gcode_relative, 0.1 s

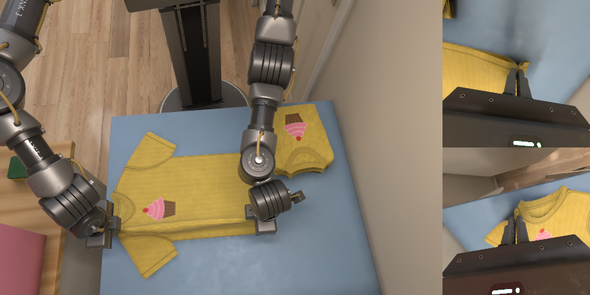R 616 -341 822, 0 0 -100, -99 14 0, 5. L 671 52 822, 1 0 -100, 99 -14 1, 4. Camera 808 -74 1687, -39 7 -92, 22 98 -1

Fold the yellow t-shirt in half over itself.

T1 G91 G1 X0.5 Y0.0 Z9.6 A0.0 B0.0 C0.0 S6.6
T2 G91 G1 X0.4 Y-0.3 Z9.4 A0.0 B0.0 C0.0 S6.4
